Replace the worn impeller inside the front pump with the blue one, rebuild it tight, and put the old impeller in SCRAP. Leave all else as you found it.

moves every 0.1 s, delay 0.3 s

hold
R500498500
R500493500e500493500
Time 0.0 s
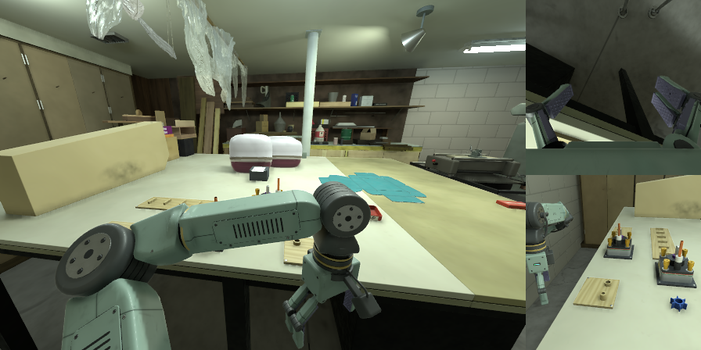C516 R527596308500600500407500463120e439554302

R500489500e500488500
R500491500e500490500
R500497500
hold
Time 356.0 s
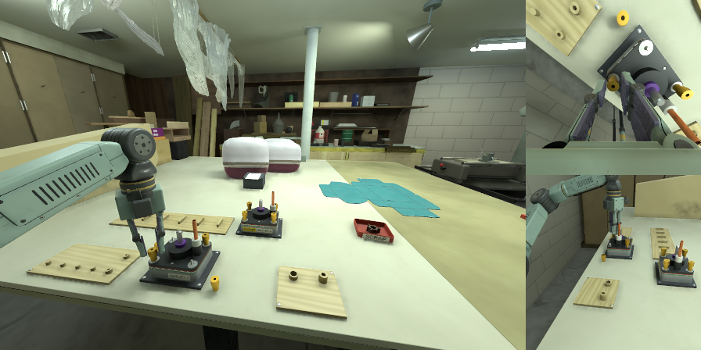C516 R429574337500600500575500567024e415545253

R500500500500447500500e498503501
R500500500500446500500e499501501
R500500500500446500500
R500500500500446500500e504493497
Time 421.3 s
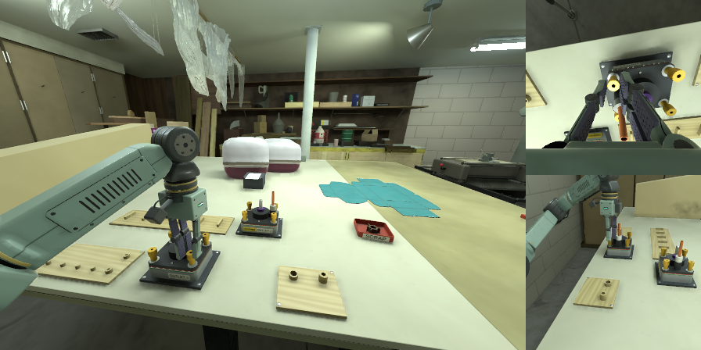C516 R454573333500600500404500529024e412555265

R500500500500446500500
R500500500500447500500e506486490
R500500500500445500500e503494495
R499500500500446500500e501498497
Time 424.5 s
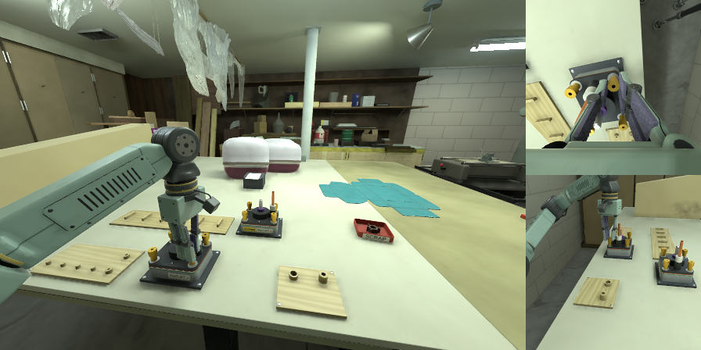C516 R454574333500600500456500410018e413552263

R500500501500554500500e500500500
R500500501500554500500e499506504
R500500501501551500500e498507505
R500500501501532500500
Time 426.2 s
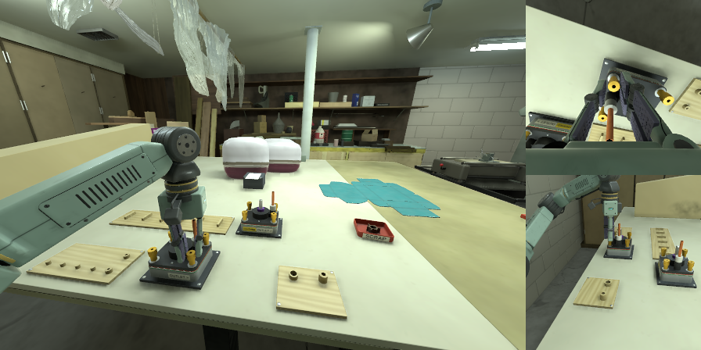C516 R454573333500600500403500475023e415548260

R500500501500446500500e500499499
R500500500500445500500e499501501
R500500500500447500500e499503502
R500500500500446500500e500501500
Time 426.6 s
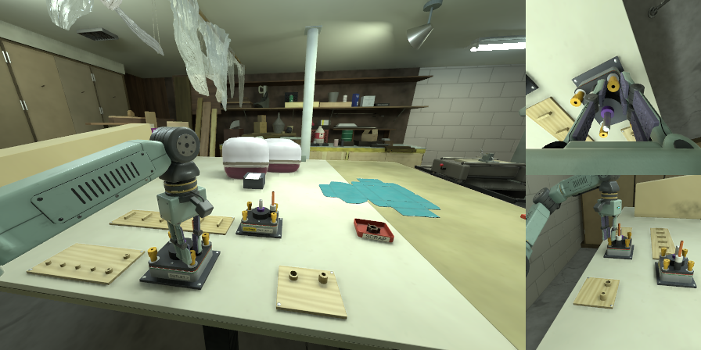C516 R454574333500600500451500413023e416544257

R500500500500446500500e501499499
R500500500500447500500e499501501
R500500500500446500500e499502502
R500500500500446500500e500500500
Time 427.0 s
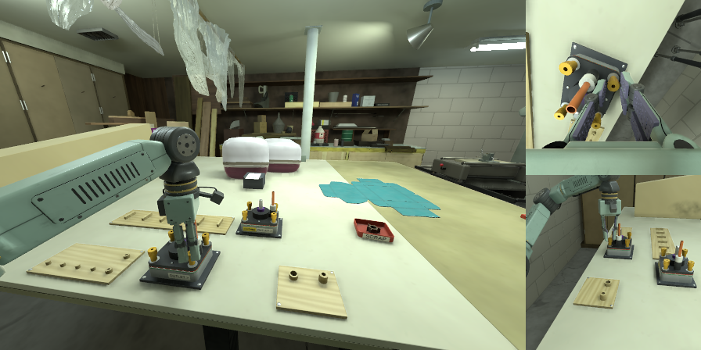C516 R454573333500600500532500405023e416544257

R500500500500446500500e501499499
R500500500500446500500e499501501
R500500500500450500491e499501501
R500500500500467500500
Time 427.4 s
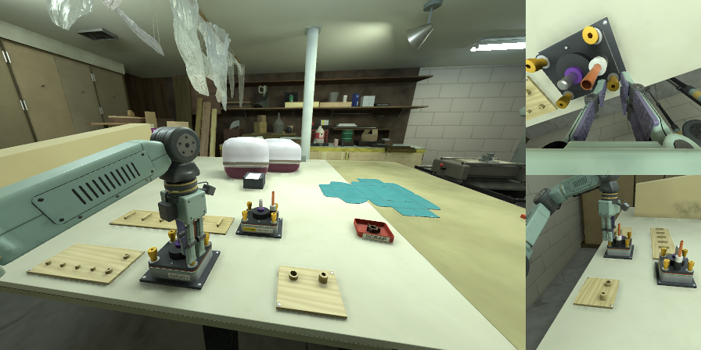C516 R454574333500600500591500458023e416544257

R500500500500490500500
R500500501500520500500
R500500501500544500500
R500500501500554500494
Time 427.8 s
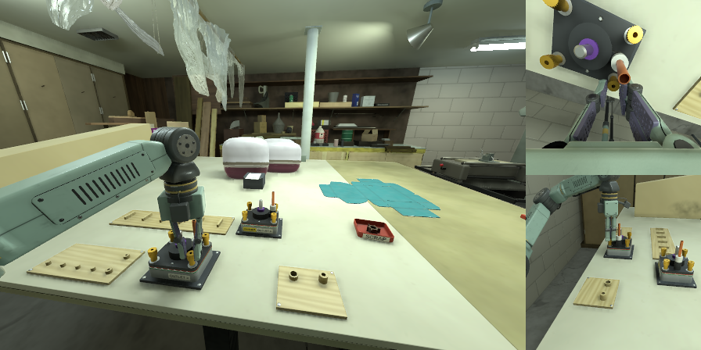C516 R454574333500600500597500525018e416544257

R500500501500555499500e494517511
R500500501500555499500e497510507
R501500501500556500500e499505504
R501500501500555500500e501499500
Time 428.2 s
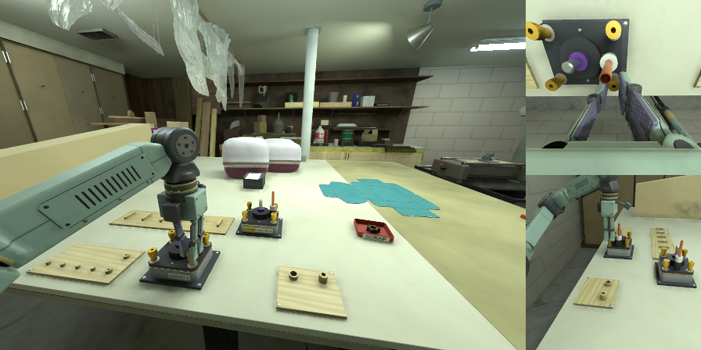C516 R454574333499600500597501474018e414550262

R500500501500555500500e501496497
R500500500500554500500e499502501
R500500500500556500500e499502501
R500500500500555500500e500499499
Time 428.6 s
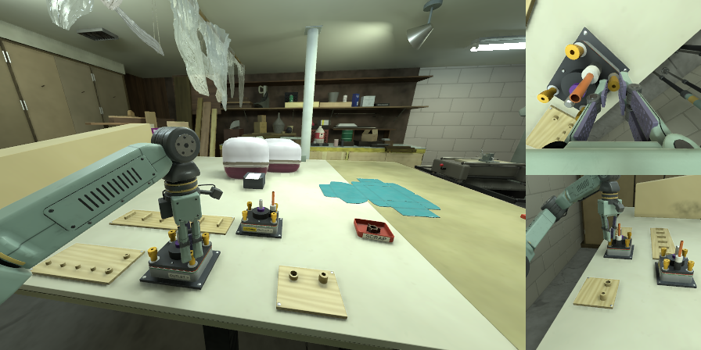C516 R454574333500600500546500411017e413552263

R500500501500553500500e500499499
R500500501500553500500e500500500
R500500500500554500500e500500500
R500500500500556500500e500501500
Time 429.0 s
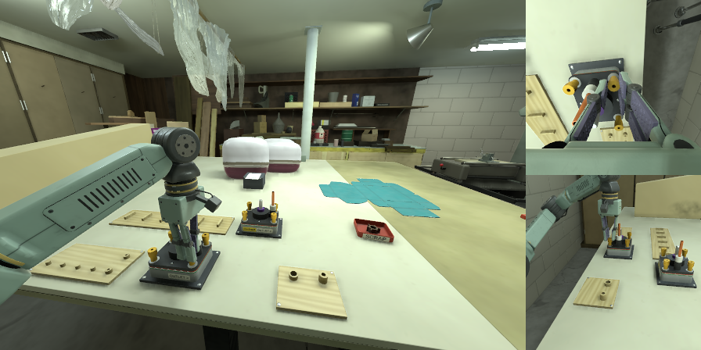C516 R454574333500600500465500406017e413553263

R500500501500555500500e500501500
R500500501500555500500e498507505
R500500501500551500500e498508506
R500500501500531500500
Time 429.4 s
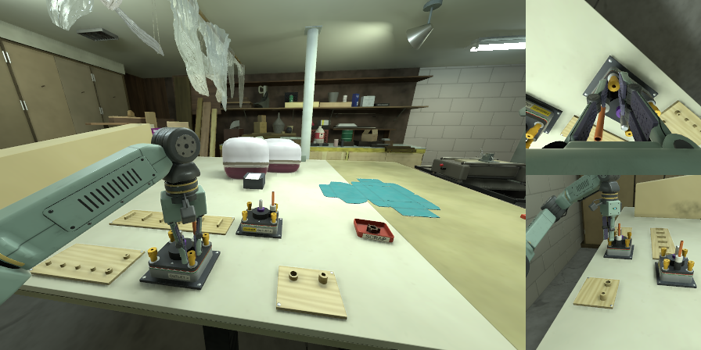C516 R454574333500600500408500462017e413553263

R500500501500510500500
hold
hold
R500500501501499500510
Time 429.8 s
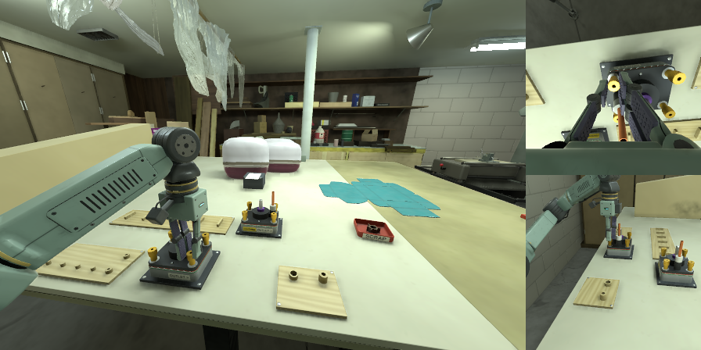C516 R454574333500600500404500528017e412555265

R500500501501494500506
R500500500500475500500e503487490
R500500499500456500500
R500499499500447500500
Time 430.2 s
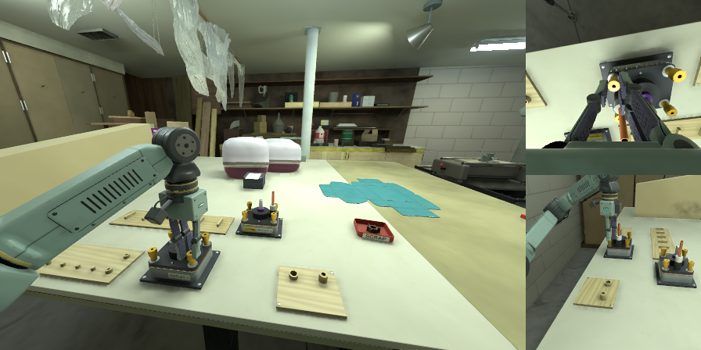C516 R454574333500600500405500530017e412555265

R500500500500447499500e510475482
R499500501500446500500e507484488
R500499500500446500500e501497497
R500500500501447500500e499500499
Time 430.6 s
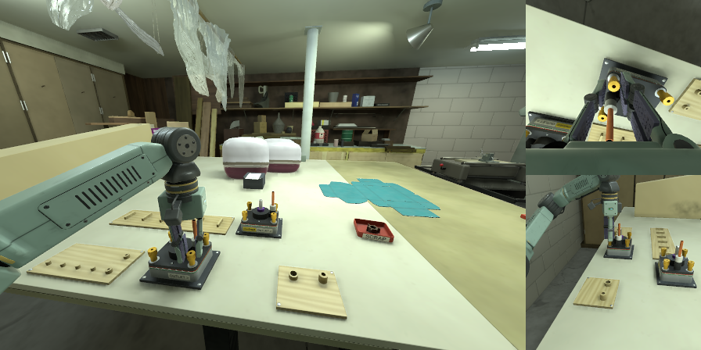C516 R454574333500600500403500475024e414548260

R500500500500446500500e500500499
R500500500500446500500e500501501
R500500500500447500500e499502501
R500500500500446500500e499501500
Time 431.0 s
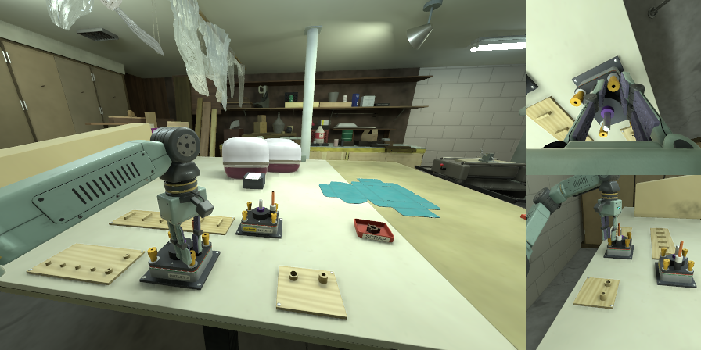C516 R454574333500600500452500412024e416544257

R500500500500446500500e500500500
R500500500500445500500e499502501
R500500500500446500500e499502501
R500500500500447500500e500500500
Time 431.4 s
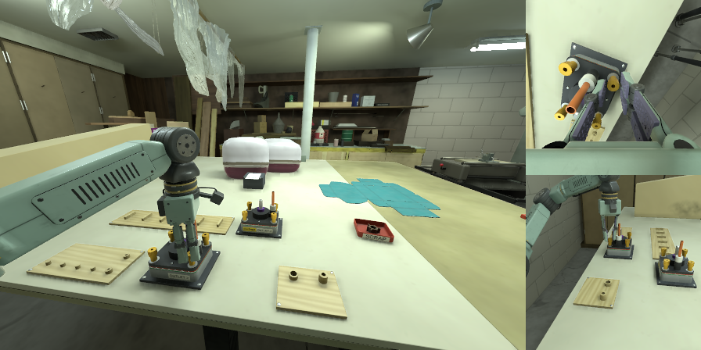C516 R454574333500600500530500405024e416544257

R500500500500446500500e501499499
R500500500500446500500e500501500
R500500500500450500490e502496497
R500500501500468500500e502496498
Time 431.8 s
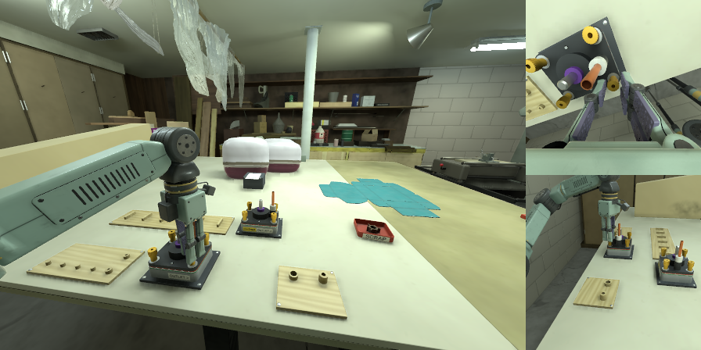C516 R454574333500600500591500458024e416544257

R500500501500490500500
R500500501500519500500e493514510
R500500501500543500500
R500500501500553499500
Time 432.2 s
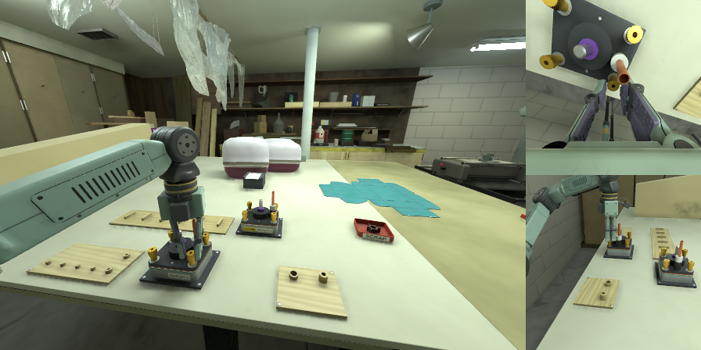C516 R454573333500600500597500524020e417543257

R500500501500555499494e495516510
R500500501500556500500e499505503
R500500501501555500500e499501500
R500500501501554500500e499501500
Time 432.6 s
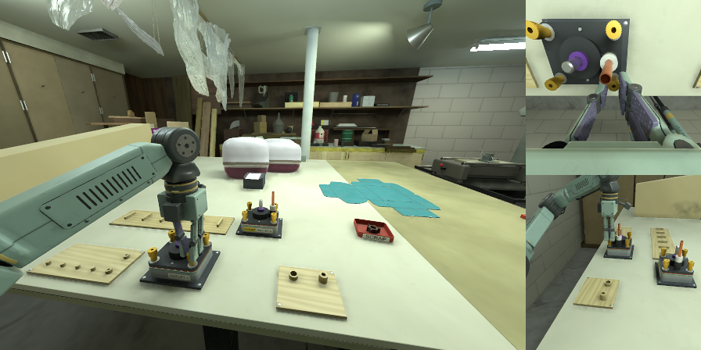C516 R454574333500600500597500475018e413551262

R500500501500554500500e500500500
R500500501500555500500e501498498
R500500501500555500500e499502500
R500500501500555500500e499503502
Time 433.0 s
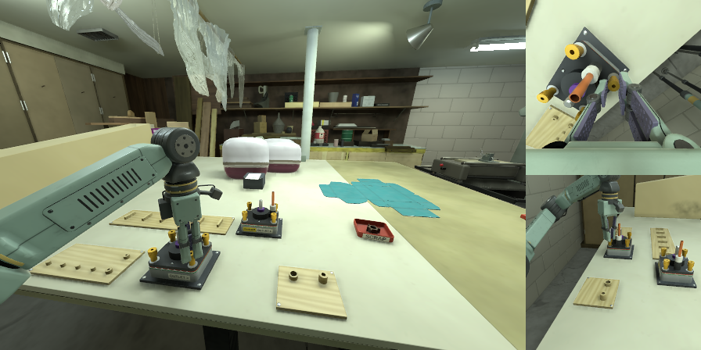C516 R454574333500600500546500411017e413553263

R500500501500555500500e500499499
R500500501500555500500e501497497
R500500501500555500500e499502501
R500500501500554500500e499502501
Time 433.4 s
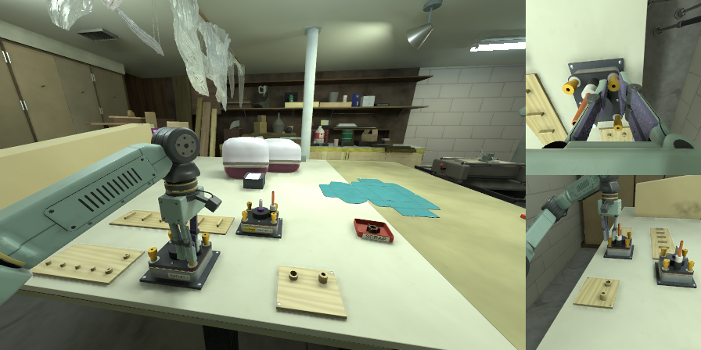C516 R454574333500600500466500406017e413553264

R500500501500556500500e500499498
R500500501501554500500e499503501
R500500501501551500500e497509505
R500500501500533500500
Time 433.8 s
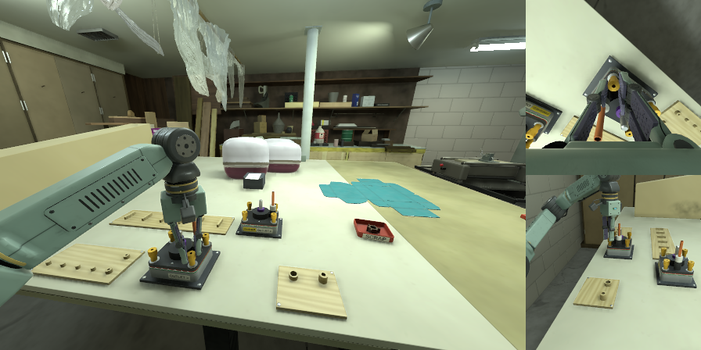C516 R454574333500600500408500462017e413553264

hold
hold
hold
R500500501501499499510
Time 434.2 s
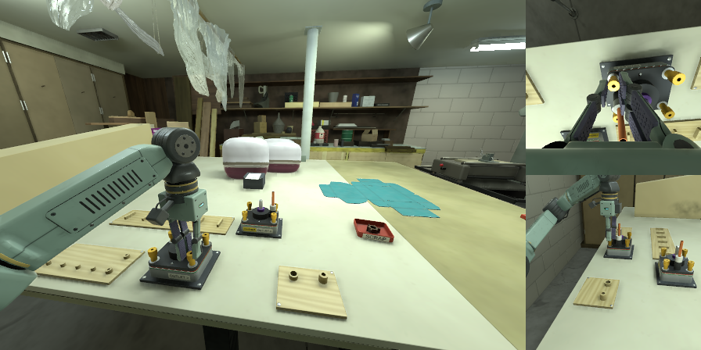C516 R454574333500600500404500528017e412555265

R500500500501494499506
R500500500500476500500e503487490
R500500499499457500500
R500500499500449500500
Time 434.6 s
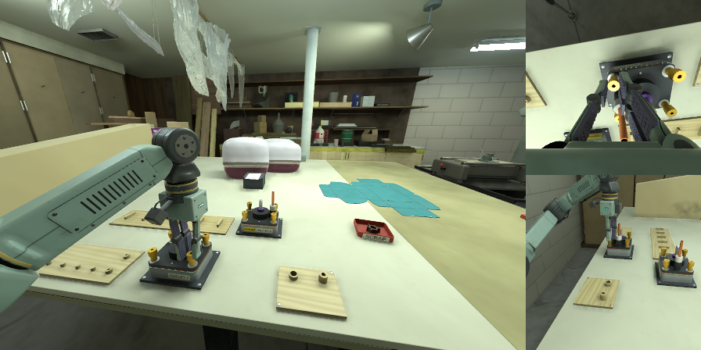C516 R454574333500600500404500529020e412555265

R500500500500446500500e510475482
R500500500500446500500e507484489
R500499500500446500500e502496497
R499500501500447500500e500500499
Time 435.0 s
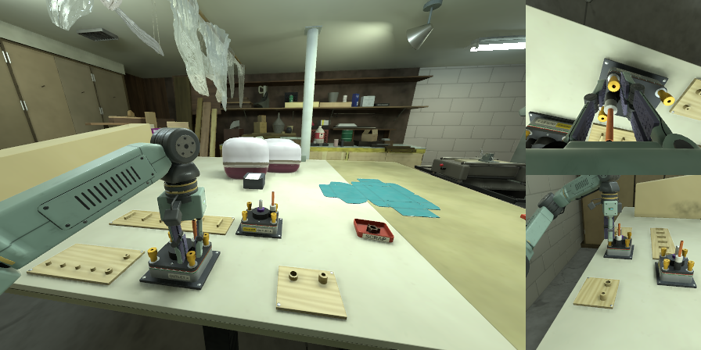C516 R454574333500600500403500475024e414548260

R500500501500445500500e500499499
R500500500500446500500e499502500
R500500500500446500500e499503501
R500500500500447500500e500501500
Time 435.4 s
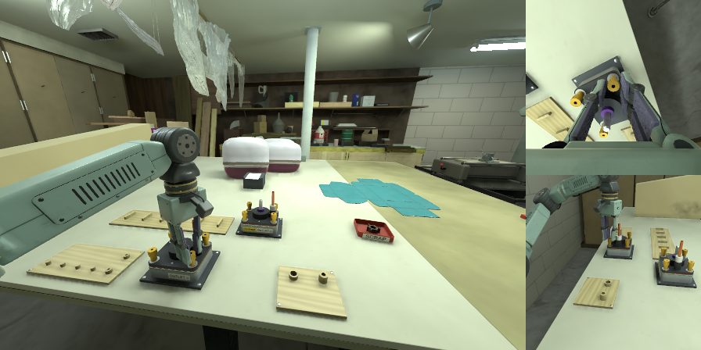C516 R454574333500600500452500413024e416544257

R500500500500445500500e500499499
R500500500500446500500e499501500
R500500500500446500500e499502501
R500500500500446500500e500500500
